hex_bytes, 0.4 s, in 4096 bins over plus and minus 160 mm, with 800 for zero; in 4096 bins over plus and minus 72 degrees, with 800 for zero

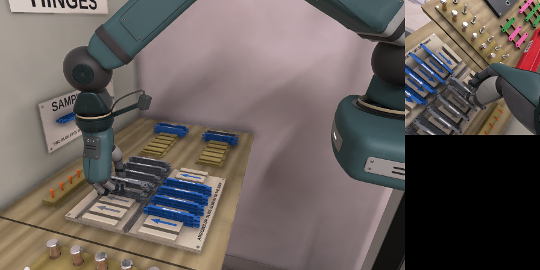R -162 327 482, 15 80 58, -19 60 -78, 4, tips 16 37 124, 24 57 125, 7 56 125. Base. Camera 414, 2 41 91, 100 -4 0

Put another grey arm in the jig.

7529FA7CD80282281BFFF800800800800800800800800800800800800
